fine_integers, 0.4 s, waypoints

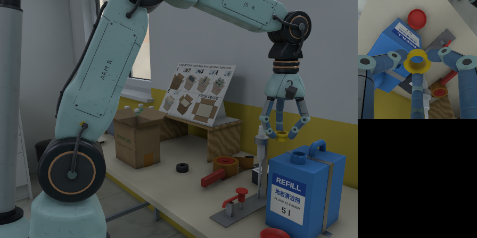R 397 -244 310, 0 0 -100, 0 100 0, 33, tips 0 -25 145, 21 12 145, -21 12 145. Base. Camera -309 -510 524, 74 63 -24, 65 -76 -1
39678,-24394,30980,-13,31388,-46,3305,0,-2456,14548,2122,1212,14527,-2129,1229,14540,0,0,0

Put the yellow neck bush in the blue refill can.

39565,-24335,31035,-14,31385,-52,1834,0,-757,13754,-82,-86,13325,69,16,13338,7204,-1477,17
